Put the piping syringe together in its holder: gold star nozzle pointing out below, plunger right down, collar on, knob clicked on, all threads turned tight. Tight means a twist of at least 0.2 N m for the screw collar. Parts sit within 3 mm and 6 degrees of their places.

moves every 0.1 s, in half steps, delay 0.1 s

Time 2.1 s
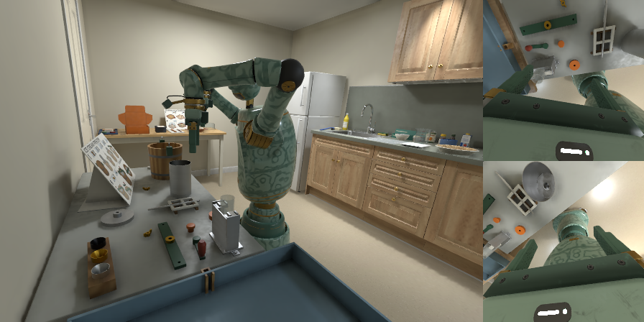C515 R456533530501600500489501599110e446489600 L465543436500600501489499599110e536482425

hold
B502499500
B506496500
R498500501 B511493500
B517490500
B521487500
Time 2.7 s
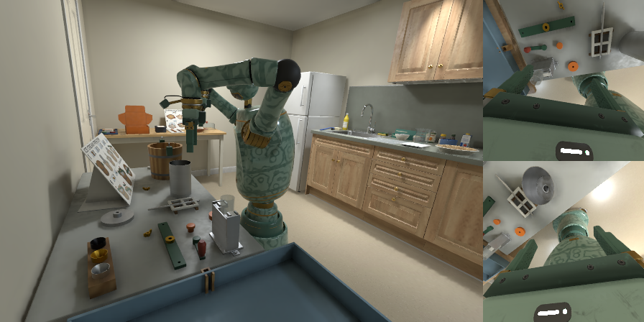C515 R453533531501600500489500599110e443489601 L461543438500600501489499599110e534482427

B523486501
L501498502 B523485501
B522486500
L503498501 B519488500
B515491500
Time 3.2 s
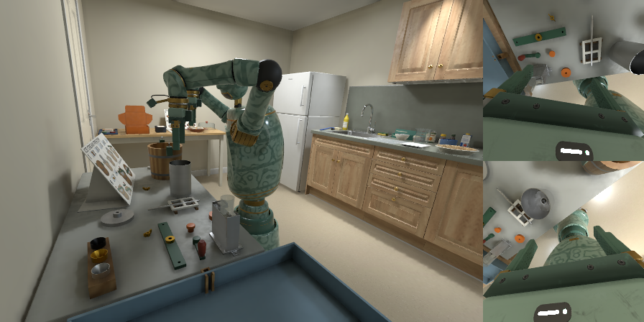C515 R440533537501600499489501599110e431489607 L449543444500600501489499599110e521482433

B510494500
hold
hold
hold
hold
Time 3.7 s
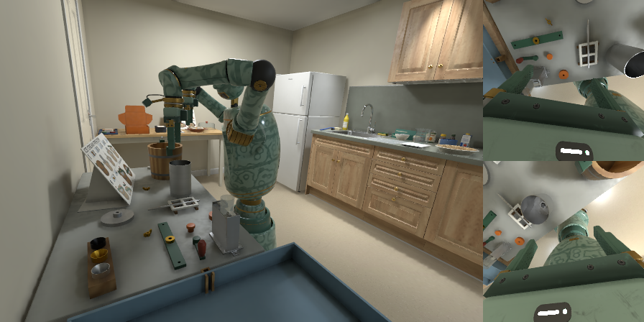C515 R436533539501600500489501599110e426489609 L445543445500600501489499599110e517482435

hold
L490516481500500500496
L479536457500500500488
L469554437
L463562427500500500493
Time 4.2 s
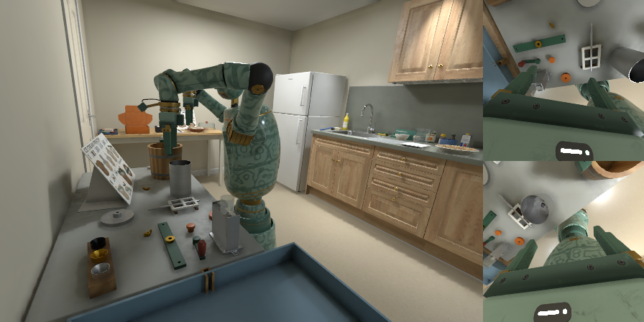C515 R436533539501600500489501599110e426489609 L442548439500600501489499599098e515485432

L461566423498500501500
L461566423498500501493
L461566423
L460568421498500501492
L460568421
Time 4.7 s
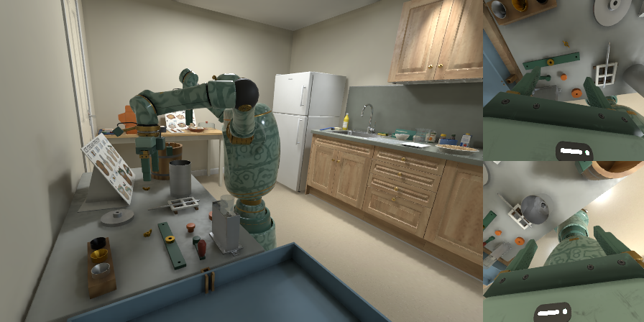C515 R436533539501600499489501599110e426489609 L432566419501600502489499599076e504498422

L459566422496500502493
L459566422
L459566422496500502493
L460566421
L459564422499500503494
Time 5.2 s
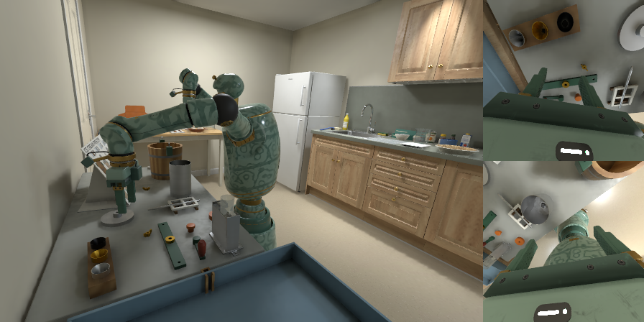C515 R436533539501600500489501599110e426489609 L421584399501600501488499599062e489509418

L462560428
L466552436
L476538454
L482524471
L491510487
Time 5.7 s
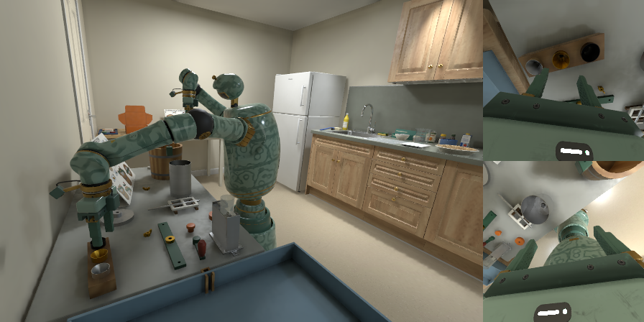C515 R436533539501600500489500599110e426489609 L413598383501600501488499599056e471520421

L495502496498502501497
L498498501498502501497
hold
hold
hold
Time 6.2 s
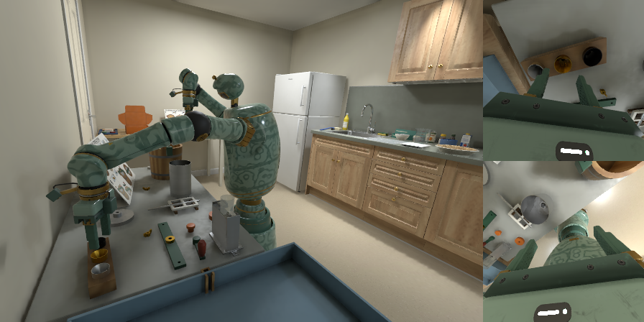C515 R436533539501600500489501599110e426489609 L412599382500600500489500599053e469522422

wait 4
L502496499
hold
hold
hold
L496516497
L491532496
L492538498
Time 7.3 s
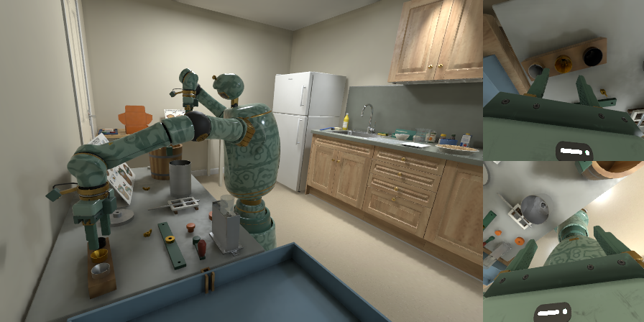C515 R436533539501600500489501599110e426489609 L412599381500600500489500599053e468523422

L496536497
L499532498
L500528500
L500518500
hold
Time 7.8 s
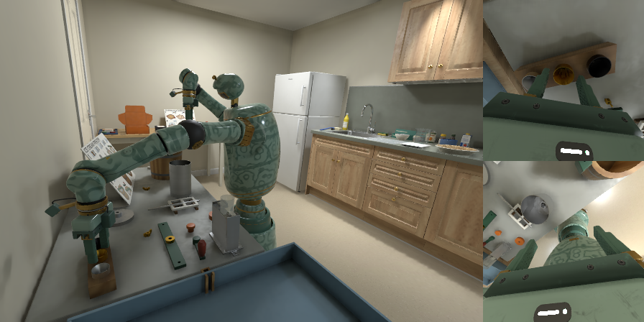C515 R436533539501600500489501599110e426489609 L411609380500600500489500599053e464530423

hold
hold
L503498501500498500480
hold
L500498500500500500500
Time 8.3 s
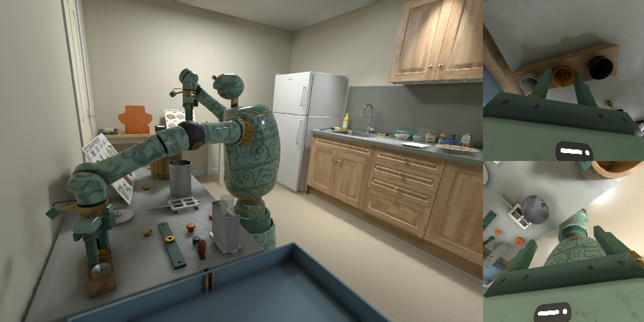C515 R436533539501600500489501599110e426489609 L411610381500600500488500599038e464530423

hold
hold
L501498502500500500494
hold
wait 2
L502470499
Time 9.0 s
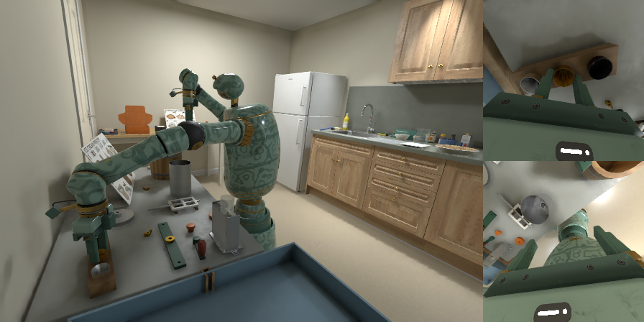C515 R436533539501600500489501599110e426489609 L411610381500600500489500599038e464530423

L503436501
L510410510500498500500
L523402522500496500500
L541412539e586446475
L558430558502498499500e606460473
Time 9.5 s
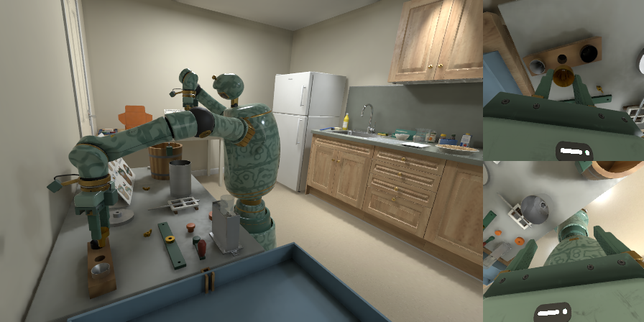C515 R436533539501600500489501599110e426489609 L414591383499600499487501599038e471519421

L568450568502496499500e609480476
L572464571
L567472562
L558476549501498497500
L554478542e557496501
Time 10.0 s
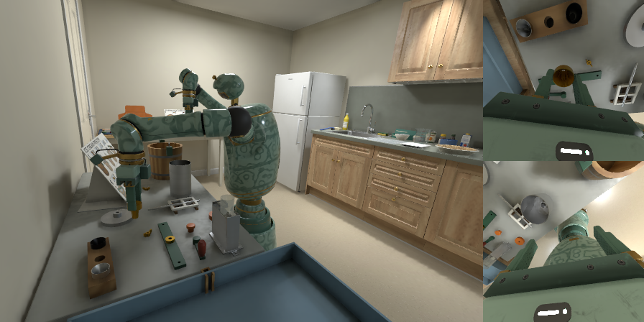C515 R436533539501600500489501599110e426489609 L430579400499600499485500599038e500517415

L565474540e560450516
L586466538
L602462534502498499500
L611464525504496498500
L610464516504496498500
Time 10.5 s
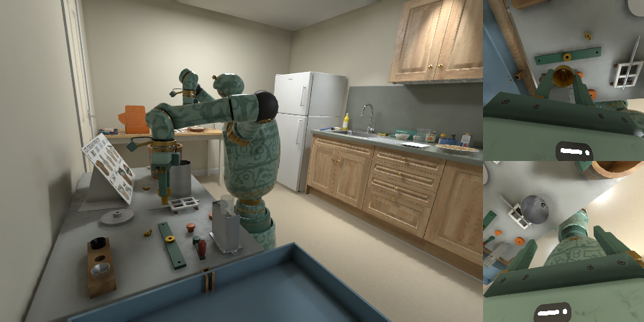C515 R436533539501600500489501599110e426489609 L450572409499600499484501599038e519506420

L612464511501496497500
L613468512501496497500e591472565
L613476517e592490567
L608486524502498499500e594518561
L597496530e592544553
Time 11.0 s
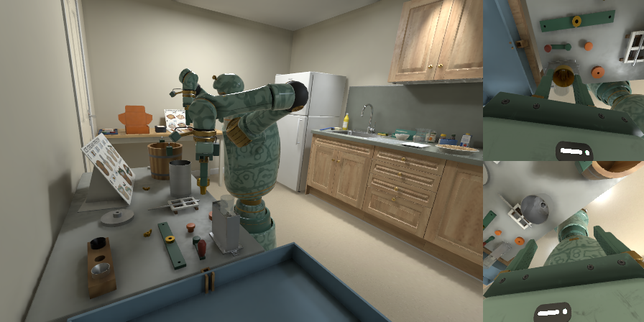C515 R436533539501600500489501599110e426489609 L479564413499600499481500598038e544496437

L579502528501498497500e573554540
L554504521e550546526
L530502514e527528513
L514500506502498499500e509512504
hold
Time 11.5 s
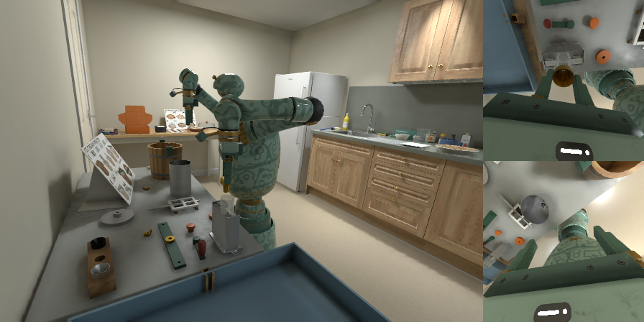C515 R436533539501600500489501599110e426489609 L494564419499600499480500598038e561508446

hold
hold
hold
L504522503
L506546503
L506554503
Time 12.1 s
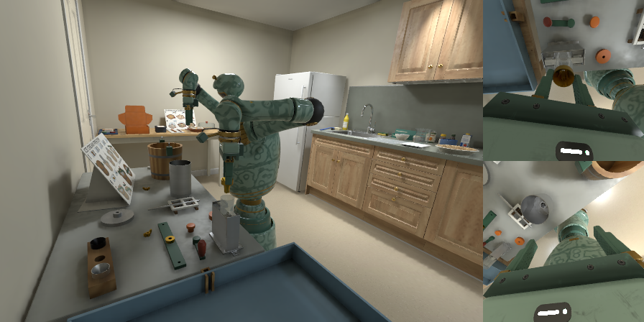C515 R436533539501600500489501599110e426489609 L494566419500600500480500598038e562509446

L503548501e504530491
L501536502e502526492
L501524502e502516495
L503512501
hold
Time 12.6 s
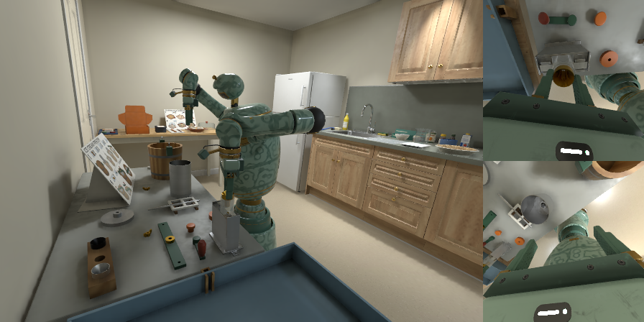C515 R436533539501600500489501599110e426489609 L495578419499600500480500598038e563516444

hold
hold
L500498500500500500512
hold
hold
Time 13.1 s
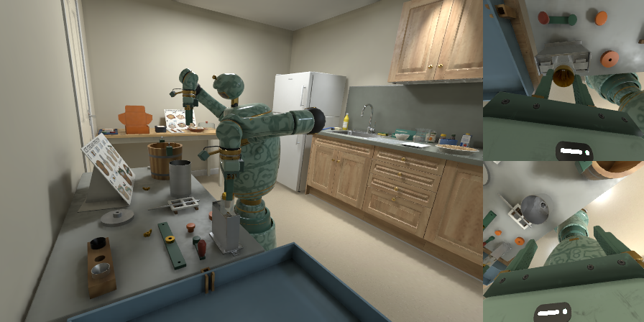C515 R436533539501600500489501599110e426489609 L495578419499600500480500598040e563516444

hold
hold
hold
R480506513500506500490 L500482500
R454514529500512500473 L500464500
R431524546500516500500 L501454502499500498500
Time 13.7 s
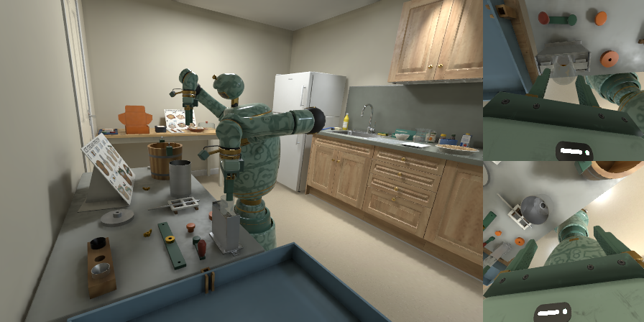C515 R435533539501600500491500600105e426489610 L495577419499600500480500598050e563515445

R419528552501520502482 L501456502e496478509
R414530555501522502500 L500466500e498486505
R414530555503522501483 L500478500
R414530555500522500500
R412530556501522502490
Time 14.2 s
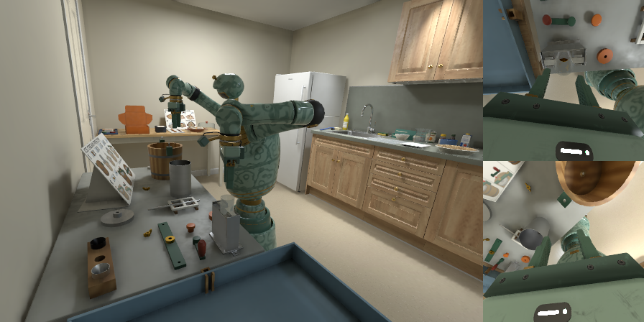C515 R414541552501600500509500600048e423495623 L495567419500600500480500598050e562509446

R412530556501522502500
R412530556501522502500
R414530555501522502500 L502498499
R414532555501522502500
R415532557501522502500
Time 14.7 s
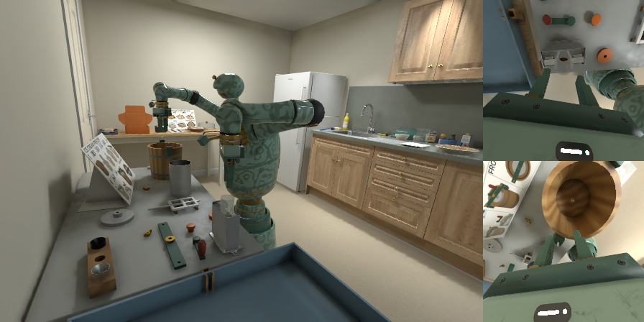C515 R391549567501600500529500596038e422501631 L495567419500600500480500598050e562509447

R415534557501522502497
R416536558501522502497
R418540559501522502500
R425542563501522502500
R432548563501522502500
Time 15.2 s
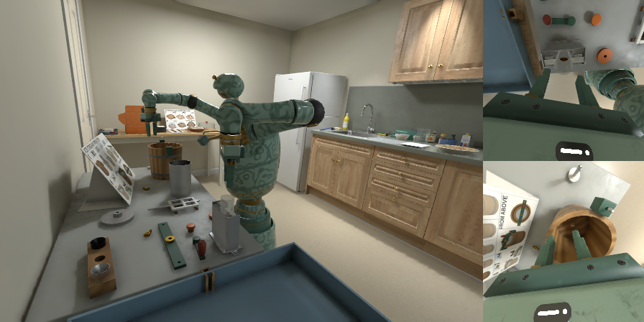C515 R368559582501600500548500588035e419508632 L495567419500600500480500598050e562509447

R445556568501522502500
R458564570501520502500
R473564569502518504500
R484558560501518502500
R493542542499514503500
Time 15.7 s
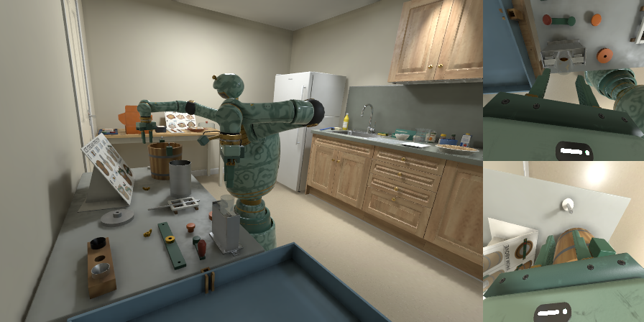C515 R355574600501600500563499577035e417518635 L495567419500600500480500598050e562509447

R498528526499508503500
R500512513
hold
R500498500
hold
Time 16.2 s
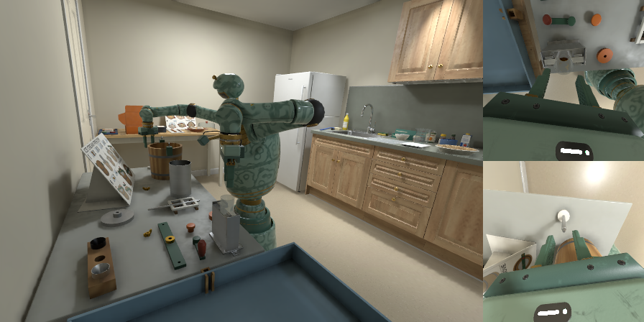C515 R353581607500600500569500573035e418522640 L495567419500600500480500598050e562509447

hold
R499518503
R497536506
R497544506
R499540503
R501536502
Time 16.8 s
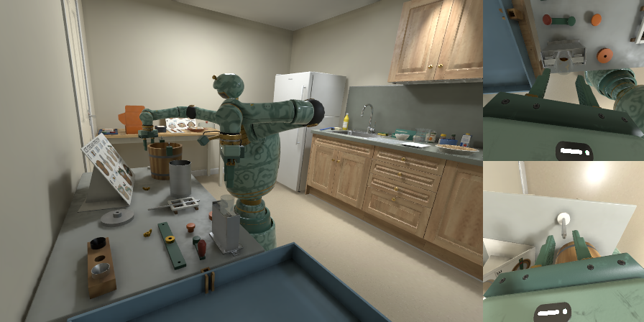C515 R353587607500600500569500573035e417525640 L495567419500600500480500598050e562509447

R501532502500500500500
R501520502
R502506499
hold
hold
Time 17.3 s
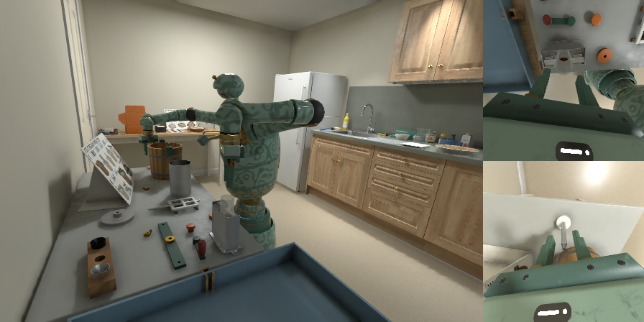C515 R353594608500600500569500573035e417529640 L495567419500600500480500598050e562509447

R500498500
hold
R500498500
hold
R500498500
hold
hold
R500498500500500500472
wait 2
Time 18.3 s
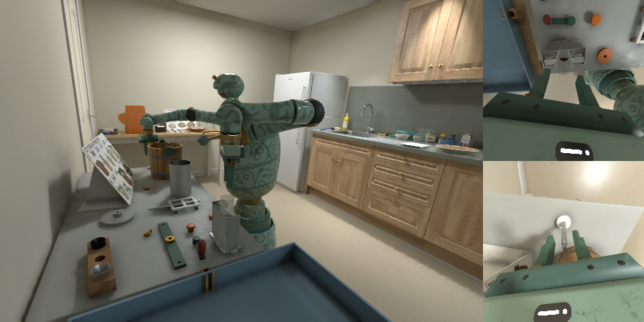C515 R353594608500600500569500573027e416529639 L495567419500600500480500598050e562509447

hold
hold
R503498501500500500497
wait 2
R500500500
R500484500
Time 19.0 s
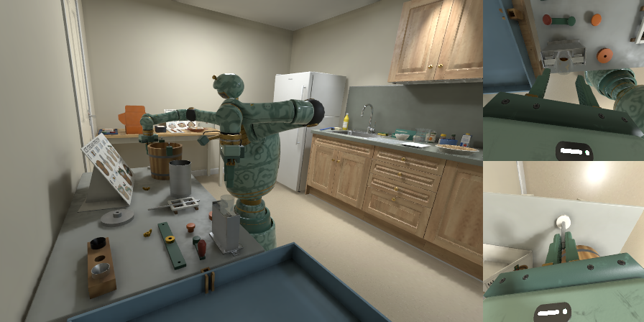C515 R353594608500600500569500573009e417529640 L495567419500600500480500598050e562509447

R499454498
R497426486
R492414464500498500500
R488426434502496499500
R483452409502496499500 L500500500
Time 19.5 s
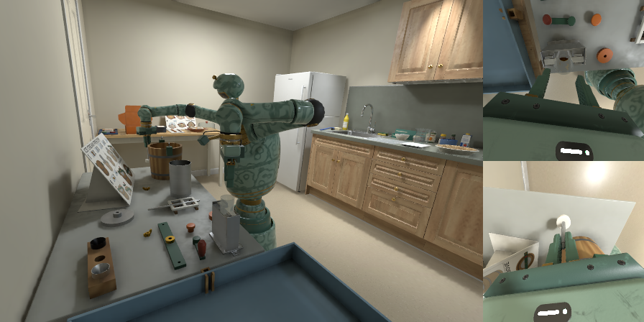C515 R351579602500600500568500573009e416522636 L495567419500600500480500598050e562509447

R488474393500496500500
R497486388
R509490389501496502500
R521492389
R531490393498496501500
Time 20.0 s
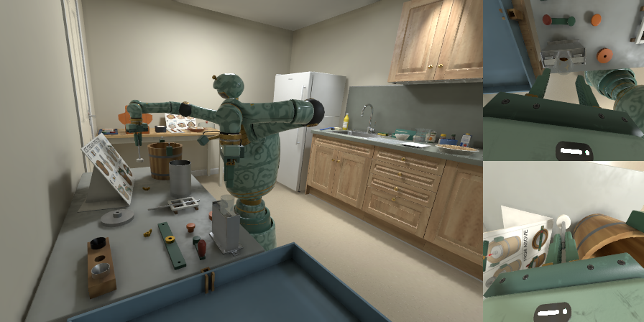C515 R351573574500600501565499576009e412519613 L495567419500600500480500598050e562509447

R542484396
R554474406498496501500
R564464416
R574456431500496500500
R582450445500496500500
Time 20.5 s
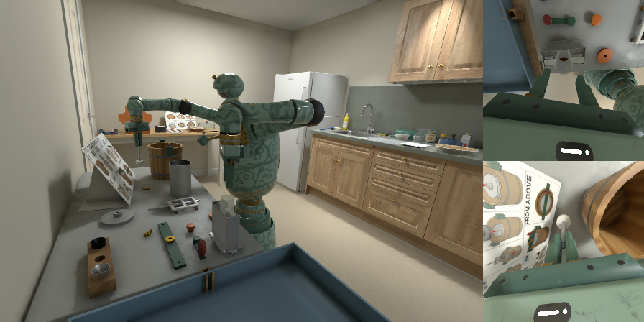C515 R364567549500600500563500577009e414515601 L495567419500600500480500598050e562509447

R587444456e511462512
R593442466499498498500e509464518
R591446475499496498500
R587448481
R572458487499498498500
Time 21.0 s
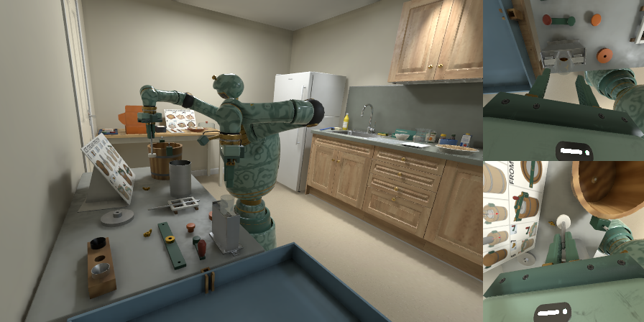C515 R388553539500600500560500580009e417505604 L495567419500600500480500598050e562509447

R548470493499498498500
R526484498
hold
R503498501
hold
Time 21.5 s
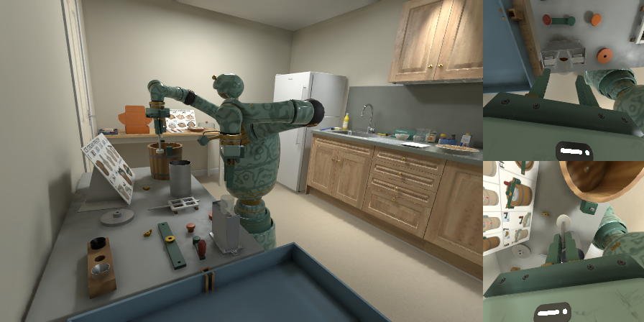C515 R397547537500600500560500580009e419501605 L495567419500600500480500598050e562509447

hold
B500501502
B499502509
B498505519
B497508530
B496511540
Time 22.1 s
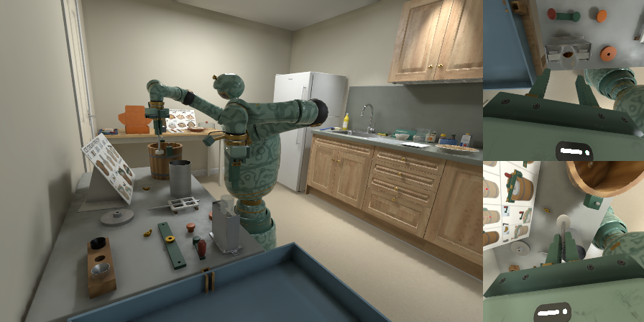C515 R398547531501600500557500582009e418501601 L501567417500600500476501597050e566509447

B494513548
B493516556
B493518564
B492519571
B491520576
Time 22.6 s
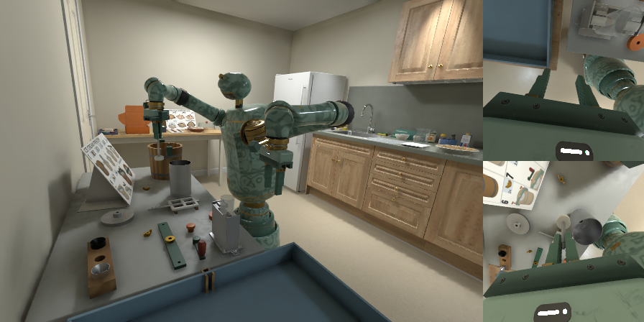C515 R410547499500600500539500592009e415501574 L533567408500600500457500590050e589509450

B490521579
B490522581
B490523582
B490523582
B490522580
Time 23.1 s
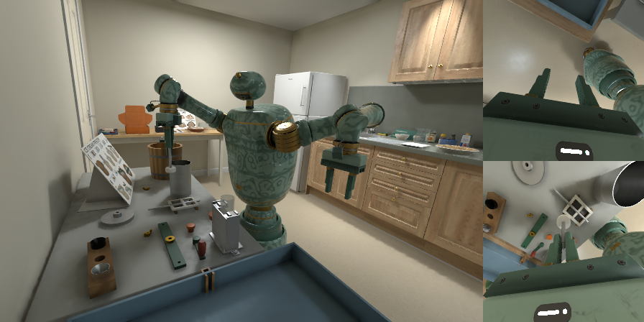C515 R438548459500600500510499599009e421501533 L583567407500600500432500574050e623509464

B491521577
B491519573
B492518567
B493517560
B494514552
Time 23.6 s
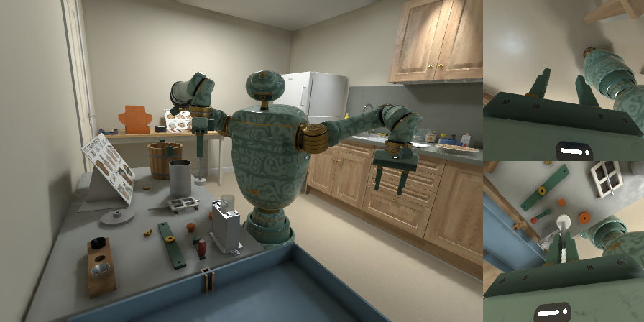C515 R473547431500600501483500599009e438501496 L626567420500600500415500553050e651509485

B495512544
B496509534
B498507524
B499504513
hold
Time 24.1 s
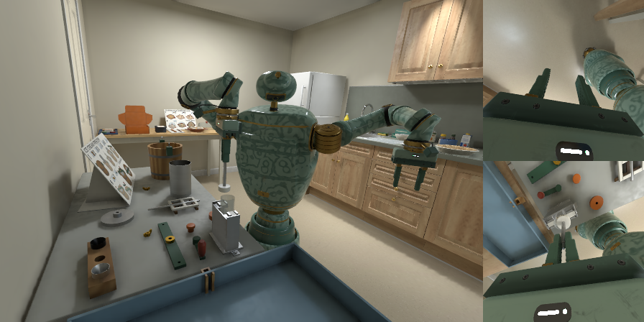C515 R493547420500600500470500596009e450501479 L646567430500600500409500541050e663509500

hold
hold
hold
hold
hold
